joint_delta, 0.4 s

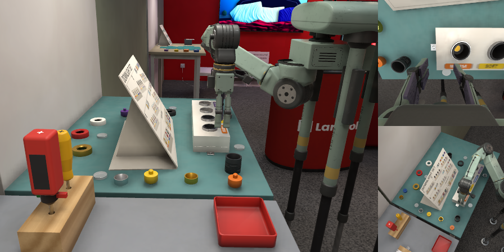R joints 41 112 -65 129 123 -95 94, 497 163 111, -1 -1 -100, 0 -100 1, 57. Torso joints 606. Base. Camera 607 1075 413, -1 -94 -34, -100 0 3

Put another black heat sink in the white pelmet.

R316485459442456492616502 T499 B500500500
